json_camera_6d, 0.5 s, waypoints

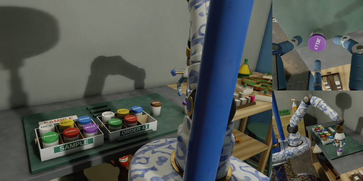R 249 26 998, -5 94 34, 32 -31 90, 76, tips 0 -46 147, 40 23 147, -39 23 147. Base. Camera 453, 4 -94 -34
{"arm": {"position": [0.249, 0.026, 0.998], "rotation": [-0.947, -0.151, 0.282, 0.316, -0.308, 0.897], "gripper": 0.076, "thumb": [0.000, -0.046, 0.147], "index": [0.040, 0.023, 0.147], "middle": [-0.039, 0.023, 0.147]}, "base": [0.000, 0.000, 0.000]}

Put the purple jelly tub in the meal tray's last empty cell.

{"arm": {"position": [0.250, 0.049, 1.006], "rotation": [-0.950, -0.147, 0.274, 0.307, -0.312, 0.899], "gripper": 0.059, "thumb": [0.000, -0.036, 0.147], "index": [0.031, 0.018, 0.147], "middle": [-0.032, 0.019, 0.147]}, "base": [0.000, 0.000, 0.000]}
